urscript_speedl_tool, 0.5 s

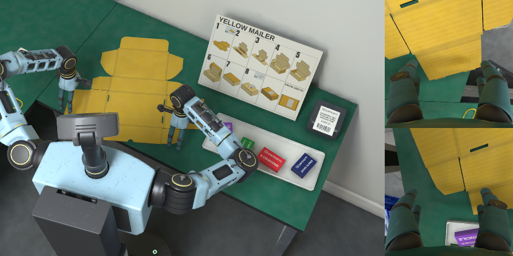R 21 1646 965, -2 100 -6, 34 6 94, 112, tips 19 -66 131, 19 66 131, -19 66 131, -19 -66 131. L -394 1647 1119, -1 100 -6, -34 -6 -94, 112, tips 19 66 131, 19 -65 132, -19 -66 131, -19 66 131. Base. Camera 1692, 4 86 51, 100 -4 0

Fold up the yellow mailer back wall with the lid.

speedl(in_tool([-0.009, 0.217, 0.003, 0.00, -0.03, -0.40]), a=5) # right
rq_move(0) # right
set_thumb([0.000, 0.000, 0.000]) # right
set_index([0.000, 0.000, 0.000]) # right
set_middle([0.000, 0.000, 0.000]) # right
set_ring([0.000, 0.000, 0.000]) # right
speedl(in_tool([0.014, -0.030, 0.024, 0.01, 0.02, -0.39]), a=5) # left
rq_move(0) # left
set_thumb([0.000, 0.000, 0.000]) # left
set_index([0.000, 0.000, 0.000]) # left
set_middle([0.000, 0.000, 0.000]) # left
set_ring([0.000, 0.000, 0.000]) # left
set_base([0.000, 0.000, 0.000])
